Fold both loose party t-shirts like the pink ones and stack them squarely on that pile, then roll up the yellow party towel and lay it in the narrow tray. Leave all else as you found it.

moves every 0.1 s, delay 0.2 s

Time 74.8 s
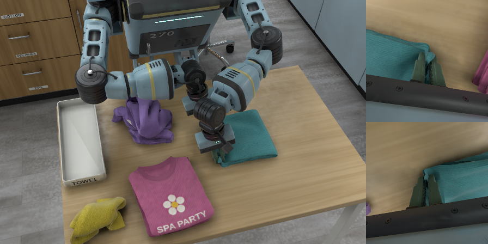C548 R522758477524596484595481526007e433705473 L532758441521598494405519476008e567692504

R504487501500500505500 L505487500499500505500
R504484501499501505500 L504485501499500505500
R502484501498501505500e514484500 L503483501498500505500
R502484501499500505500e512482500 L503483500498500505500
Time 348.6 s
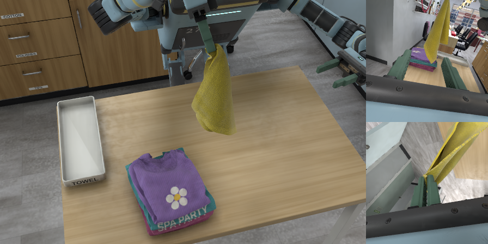C548 R516643435534577445504557582004e450655492 L601683459411500454454500589058e654718553

hold
hold
hold
hold
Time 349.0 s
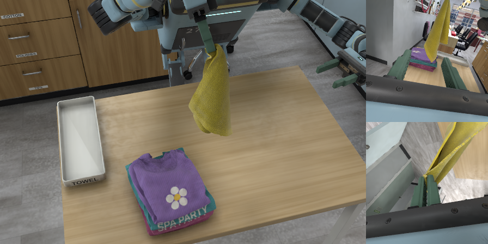C548 R516643435534577445504557582004e450655492 L601683458411500454454500589058e654718553

hold
R502501501504505497500 L499502500
R504503502509509494500 L497504500500501500500
R506504503510511493500 L497505499500502500500
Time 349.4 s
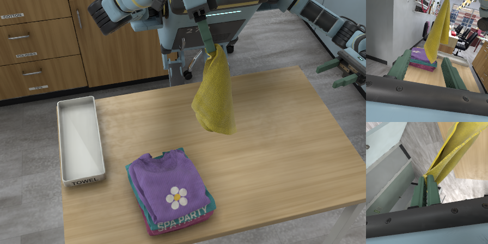C548 R516643435534577445505556582004e450655492 L601683458411500454454500589058e654718553

R506504502510512493500 L497506499
R507504503511512493500 L496506499500501500500
R508504503511511493500 L496506499500502500500
R508504503511511493500 L496507499
